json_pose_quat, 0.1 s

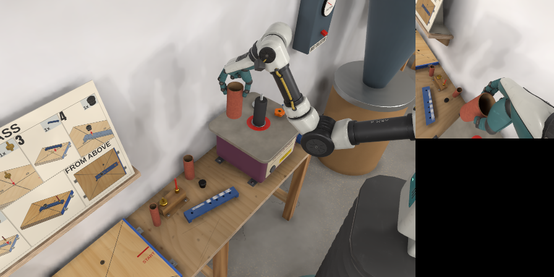R 579 -226 452, 1 0 -100, 100 9 1, 45, tips 16 16 124, 24 77 125, 6 76 125, -10 43 56, -22 42 51. Base. Camera 279 563 1099, 32 -62 -72, -90 -44 -2
{"arm": {"position": [0.579, -0.226, 0.452], "rotation": [0.002, 0.675, 0.738, 0.002], "gripper": 0.045, "thumb": [0.016, 0.016, 0.124], "index": [0.024, 0.077, 0.125], "middle": [0.006, 0.076, 0.125], "ring": [-0.010, 0.043, 0.056], "little": [-0.022, 0.042, 0.051]}, "base": [0.000, 0.000, 0.000]}

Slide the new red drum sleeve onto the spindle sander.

{"arm": {"position": [0.579, -0.226, 0.453], "gripper": 0.030, "thumb": [0.017, 0.039, 0.119], "index": [0.023, 0.065, 0.123], "middle": [0.005, 0.065, 0.122], "little": [-0.021, 0.042, 0.051]}, "base": [-0.001, 0.002, -0.095]}
